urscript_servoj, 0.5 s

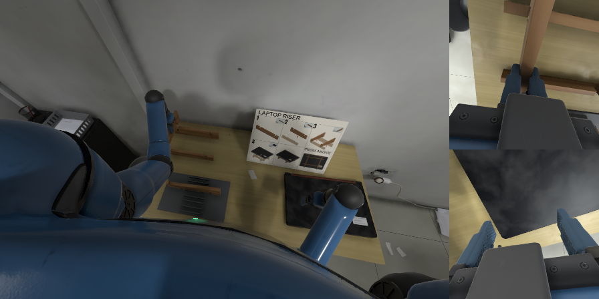R joints 17 -12 129 0 -110 -17, 352 -301 881, 10 -4 -99, 0 -100 4, 94. L joints 29 29 75 0 -104 -22, 538 468 872, 0 0 -100, 11 -99 0, 14. Torso joints 693. Base. Camera 95 20 1603, 49 15 -86, 29 -96 0
servoj([0.3010, -0.2112, 2.2440, -0.0039, -1.9252, -0.3000]) # right
rq_move(0) # right
servoj([0.5038, 0.5004, 1.3074, 0.0009, -1.8112, -0.3888]) # left
rq_move(216) # left
set_torso([0.693])
set_base([0.000, 0.000, 0.0000])

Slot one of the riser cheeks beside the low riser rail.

servoj([0.5030, 0.4870, 1.2943, 0.0026, -1.7759, -0.3797]) # left
rq_move(254) # left
